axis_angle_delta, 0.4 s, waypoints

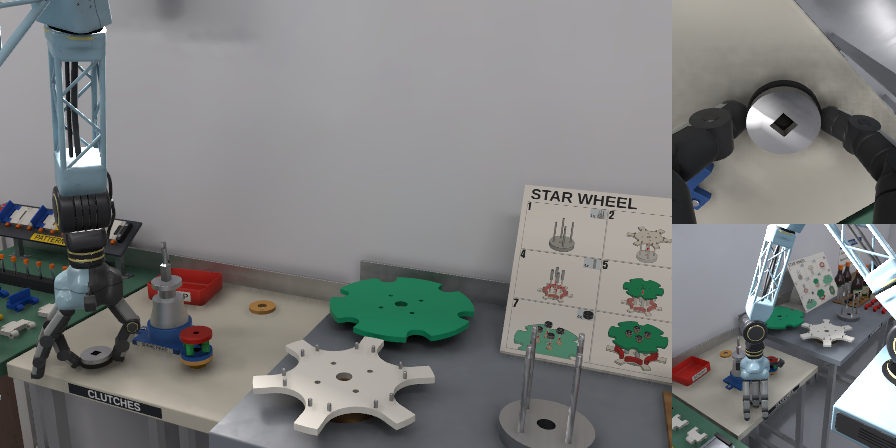R 534 100 23, -1 2 -100, -66 75 2, 52, tips 0 -39 175, 30 95 176, 0 36 178, -30 95 176. Base. Camera -260 -703 595, 88 37 -29, 39 -92 1

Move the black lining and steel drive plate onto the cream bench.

position: -0.1 0.0 -0.3; rotation: 0.80 0.59 0.12 0.1; gripper: 5.4; thumb: 0.0 -0.1 0.0; middle: 0.0 0.1 0.0; ring: 0.0 0.1 0.0
base: -0.1 0.0 0.0
